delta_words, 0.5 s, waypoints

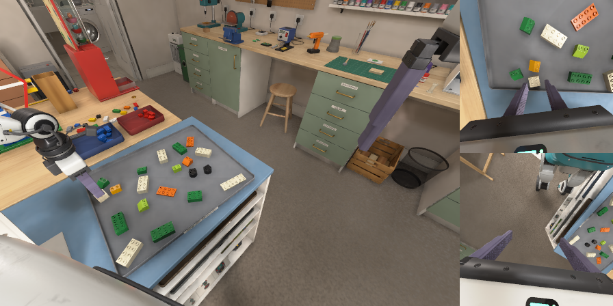R 269 180 183, 0 100 0, -94 0 34, 128. L -439 503 338, 0 100 0, 78 0 -62, 45. Base. Head 20 45. Camera 1368, 0 71 71, 100 0 0

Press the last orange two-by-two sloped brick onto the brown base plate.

L right 170 down 1 away 106 ccw 3 B500500500 E499500
